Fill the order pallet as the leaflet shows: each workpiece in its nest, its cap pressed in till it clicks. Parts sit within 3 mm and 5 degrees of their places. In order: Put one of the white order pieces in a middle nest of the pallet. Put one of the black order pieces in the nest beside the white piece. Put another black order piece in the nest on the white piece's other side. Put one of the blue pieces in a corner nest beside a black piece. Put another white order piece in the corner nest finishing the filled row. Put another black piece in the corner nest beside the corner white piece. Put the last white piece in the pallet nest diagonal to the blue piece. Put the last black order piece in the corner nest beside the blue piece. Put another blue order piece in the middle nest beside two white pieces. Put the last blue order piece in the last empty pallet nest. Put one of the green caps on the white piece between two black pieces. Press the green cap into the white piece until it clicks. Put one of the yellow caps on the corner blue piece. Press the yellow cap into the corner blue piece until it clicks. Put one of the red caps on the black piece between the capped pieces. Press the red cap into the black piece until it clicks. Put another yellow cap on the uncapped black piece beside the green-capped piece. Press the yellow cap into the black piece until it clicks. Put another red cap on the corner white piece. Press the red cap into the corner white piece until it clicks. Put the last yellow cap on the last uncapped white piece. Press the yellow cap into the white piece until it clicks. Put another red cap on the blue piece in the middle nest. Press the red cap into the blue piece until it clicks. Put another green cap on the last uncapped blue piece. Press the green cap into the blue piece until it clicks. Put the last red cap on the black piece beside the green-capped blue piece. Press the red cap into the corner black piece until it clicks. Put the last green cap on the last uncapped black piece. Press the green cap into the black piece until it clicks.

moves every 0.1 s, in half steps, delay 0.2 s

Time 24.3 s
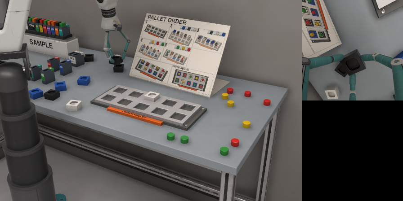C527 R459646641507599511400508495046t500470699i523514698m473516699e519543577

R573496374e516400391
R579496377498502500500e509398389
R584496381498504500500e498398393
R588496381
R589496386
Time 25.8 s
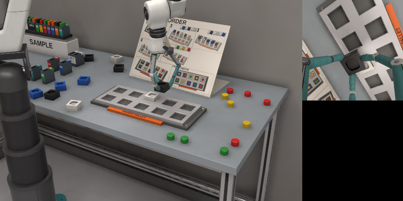C527 R511649571507599509400507501046t500470699i523514698m472515699e513493531

R501522494
hold
hold
hold
hold
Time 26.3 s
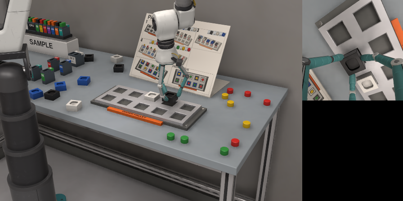C527 R515655567508599509400508502046t500470699i523514698m472516699e515497531

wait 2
R491500502
Rt499513497i491494498m517487495
R491500502
hold
R494500501
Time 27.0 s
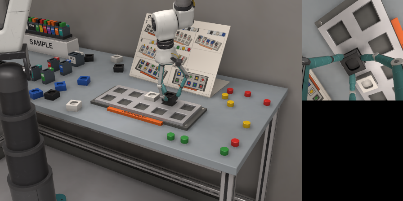C527 R515655567508599509400508502046t500470699i523514699m472516699e515498531

hold
hold
R496500499500500502500
R498504502499498504500
R498510502
R498518502
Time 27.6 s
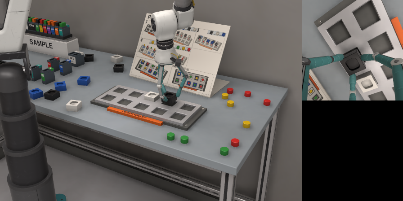C527 R515655567507599509400507502046t500470699i524514699m473516699e515498532

R496522501
R494522499
R494516499
Rt499513497m517485494
hold
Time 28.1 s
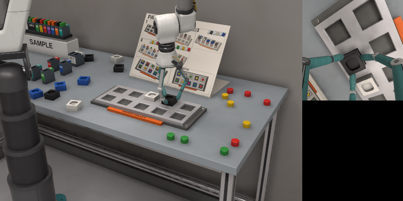C527 R515659567506599509400506501046t500470699i524514699m473516699e517501534

hold
Rt499512498i491495498m516486495
hold
Rt500506499i495497499m508493498
Rt500500499i500500499m500501500
R494496499t500499500i501500500m499501500
Rt500499500i501501500m499501500
